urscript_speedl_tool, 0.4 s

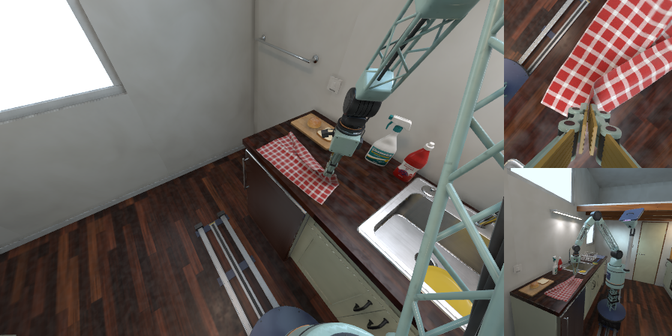R 346 635 542, 1 100 1, 41 -1 91, 2. Base. Head 19 48. Camera 907, 0 75 66, 100 0 0

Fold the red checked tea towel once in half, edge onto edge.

speedl(in_tool([0.043, -0.087, 0.078, 0.01, -0.01, -0.66]), a=5)
rq_move(251)
set_base([0.000, 0.000, 0.000])
set_head([0.00, 0.00])
